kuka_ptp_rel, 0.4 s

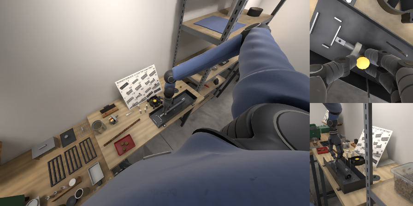R joints 89 55 -125 124 -60 -20 -157, 524 -326 927, 1 -1 -100, 65 -76 1, 13, tips 0 -19 176, 15 15 177, -15 18 179. Torso joints 920. Base. Head -24 55. Camera 123 -38 1725, 52 -23 -82, -41 -91 0

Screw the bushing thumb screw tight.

PTP_REL {A1 -2.03, A2 0.52, A3 2.83, A4 -0.45, A5 -1.67, A6 0.12, A7 41.00}
GRIP(0.0)
SET_thumb({thumb_x 0.0, thumb_y 6.0, thumb_z -2.2})
SET_index({index_x 0.0, index_y -3.8, index_z -1.6})
SET_middle({middle_x 0.0, middle_y -3.1, middle_z -1.6})
SET_torso({t1 1.1})
